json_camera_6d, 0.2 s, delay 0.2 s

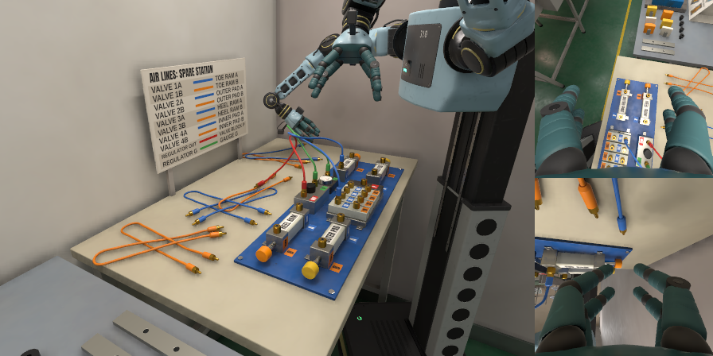R 189 -176 1344, 78 62 10, 22 -42 88, 26, tips 18 -21 131, 19 21 131, -19 21 131, -19 -21 131. L 164 -187 691, -22 95 -24, -94 -13 33, 112, tips 19 66 131, 19 -66 131, -19 -66 131, -19 66 131. Base. Camera 495, -2 -92 -40
{"right": {"position": [0.189, -0.176, 1.344], "rotation": [-0.584, 0.667, 0.462, 0.222, -0.417, 0.882], "gripper": 0.026, "thumb": [0.018, -0.021, 0.131], "index": [0.019, 0.021, 0.131], "middle": [-0.019, 0.021, 0.131], "ring": [-0.019, -0.021, 0.131]}, "left": {"position": [0.164, -0.187, 0.691], "rotation": [-0.279, -0.296, -0.914, -0.936, -0.130, 0.328], "gripper": 0.112, "thumb": [0.019, 0.066, 0.131], "index": [0.019, -0.066, 0.131], "middle": [-0.019, -0.066, 0.131], "ring": [-0.019, 0.066, 0.131]}, "base": [0.000, 0.000, 0.000]}

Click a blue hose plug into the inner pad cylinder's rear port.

{"right": {"position": [0.189, -0.147, 1.357], "rotation": [-0.590, 0.680, 0.435, 0.206, -0.394, 0.896], "gripper": 0.026, "thumb": [0.018, -0.021, 0.131], "index": [0.019, 0.021, 0.131], "middle": [-0.019, 0.021, 0.131], "ring": [-0.019, -0.021, 0.131]}, "left": {"position": [0.165, -0.187, 0.690], "rotation": [-0.278, -0.295, -0.914, -0.936, -0.130, 0.327], "gripper": 0.112, "thumb": [0.019, 0.066, 0.131], "index": [0.019, -0.066, 0.131], "middle": [-0.019, -0.066, 0.131], "ring": [-0.019, 0.066, 0.131]}, "base": [0.000, 0.000, 0.000]}
